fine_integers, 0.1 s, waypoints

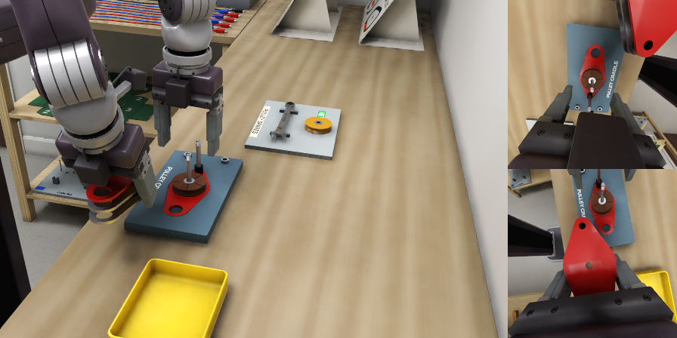R 374 -166 99, -5 40 -92, 100 10 -1, 68. L 403 -12 105, -1 1 -100, -100 -3 1, 72. Base. Camera 725 -704 517, -25 82 -52, 95 32 4
37365,-16561,9941,-18849,-20720,-3823,6758,40275,-1178,10491,22550,-21785,-218,7231,0,0,0

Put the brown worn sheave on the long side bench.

37342,-16673,10036,-18856,-20717,-3855,5761,40215,-1208,8786,22668,-21641,-134,7231,-13,-17,-2
